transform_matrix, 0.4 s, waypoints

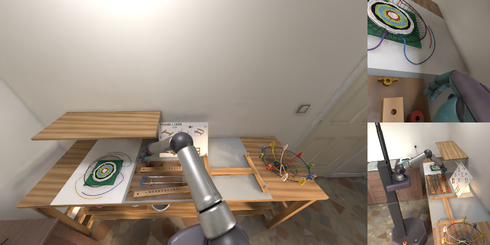R 664 329 56, -1 -1 -100, 69 72 -1, 44, tips 15 17 124, 24 76 125, 6 77 125, -10 40 66, -21 39 59. Base. Camera 30 138 889, 78 -15 -60, -19 -98 0
matrix: -0.723 0.691 -0.006 0.664 0.691 0.723 -0.006 0.329 0.001 -0.009 -1.000 0.056; gripper: 0.044; thumb: 0.015 0.017 0.124; index: 0.024 0.076 0.125; middle: 0.006 0.077 0.125; ring: -0.010 0.040 0.066; little: -0.021 0.039 0.059
base: 0.000 0.000 0.000

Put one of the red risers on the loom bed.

matrix: -0.791 0.612 -0.006 0.656 0.612 0.791 0.001 0.319 0.005 -0.003 -1.000 0.059; ring: -0.010 0.041 0.066; little: -0.021 0.039 0.060
